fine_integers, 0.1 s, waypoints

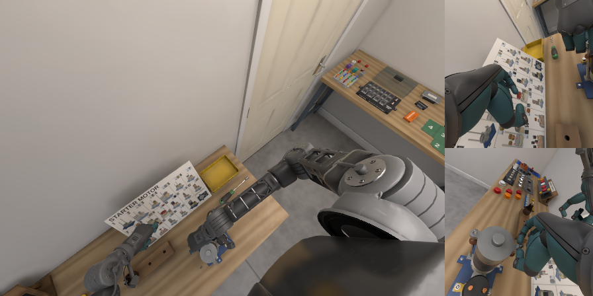R 232 49 198, -7 2 -100, 34 94 0, 3, tips 15 34 105, 22 60 108, 6 44 70, -10 41 62. L 401 161 232, 0 0 -100, -34 94 0, 13, tips 17 -27 106, 18 -67 108, 6 -44 74, -10 -40 66. Base. Camera 200 -46 1026, 28 -32 -90, -75 -66 0
23210,4897,19762,-5360,-30252,-159,322,1487,3397,10481,2173,6006,10773,606,4431,7008,-998,4136,6241,40081,16072,23200,-5487,30900,65,1318,1699,-2702,10602,1766,-6681,10768,600,-4360,7402,-996,-3995,6586,0,0,0

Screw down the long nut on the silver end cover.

23315,4918,19829,-5365,-30257,-163,0,1243,4207,10343,2427,5052,10601,601,4429,6927,-994,4134,6161,40022,16059,23157,-5487,30900,65,1407,1693,-2705,10597,1766,-6674,10762,600,-4367,7419,-995,-3972,6410,26,28,-8
